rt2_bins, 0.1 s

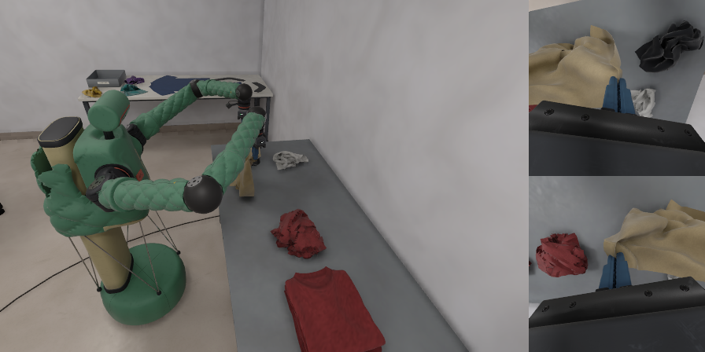R 716 -126 1134, 0 1 -100, -30 95 1, 2. L 707 179 1138, 0 0 -100, 36 93 0, 2. Base. Camera 492 -1208 1814, 20 79 -58, 98 -21 5

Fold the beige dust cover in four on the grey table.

0 122 123 144 128 128 136 249 124 127 143 129 128 121 252 128 128 128
